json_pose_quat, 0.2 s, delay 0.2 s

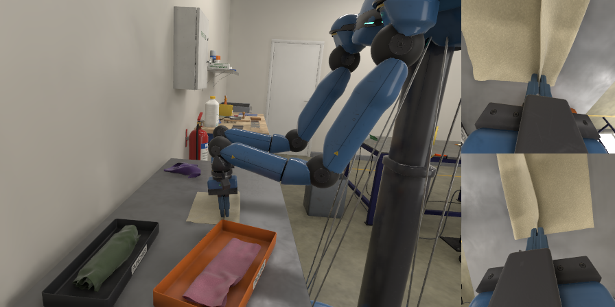R 516 -150 39, -14 41 -90, 99 5 -13, 2. L 487 97 35, -12 0 -99, -99 -5 12, 6. Base. Camera 418 998 469, 7 -97 -24, -100 -8 5
{"right": {"position": [0.516, -0.150, 0.039], "rotation": [0.199, -0.680, -0.698, -0.101], "gripper": 0.002}, "left": {"position": [0.487, 0.097, 0.035], "rotation": [0.043, 0.722, -0.689, -0.043], "gripper": 0.006}, "base": [0.000, 0.000, 0.000]}

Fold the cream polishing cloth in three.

{"right": {"position": [0.523, -0.149, 0.026], "rotation": [0.210, -0.683, -0.694, -0.082], "gripper": 0.000}, "left": {"position": [0.493, 0.097, 0.022], "rotation": [0.062, 0.721, -0.688, -0.061], "gripper": 0.000}}
